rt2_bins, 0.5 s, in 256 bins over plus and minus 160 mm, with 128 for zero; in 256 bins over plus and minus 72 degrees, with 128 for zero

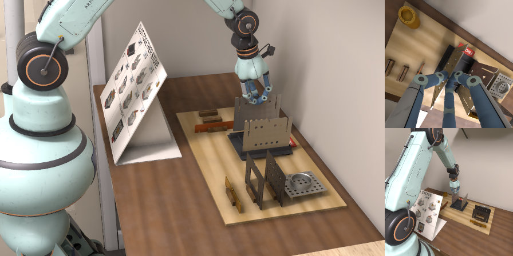R 568 -19 960, 25 -3 -97, -9 -100 0, 0, tips 0 -9 146, 4 3 145, -4 3 146. Base. Camera -74 -1288 1697, 28 81 -51, 95 -32 1

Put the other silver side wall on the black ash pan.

0 128 128 123 131 130 129 249 128 128 128 128 128 128 128 128 128 128 128 128
